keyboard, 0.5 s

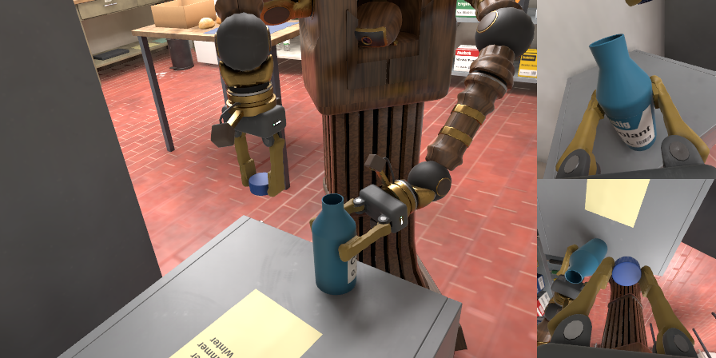R -46 329 561, 0 100 0, -75 0 66, 39. L 57 438 542, -88 13 -46, -46 0 89, 67. Camera 536, -6 51 86, 99 11 0

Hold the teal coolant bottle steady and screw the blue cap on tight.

R> d82 f6 s13 q17 x9 L> x6
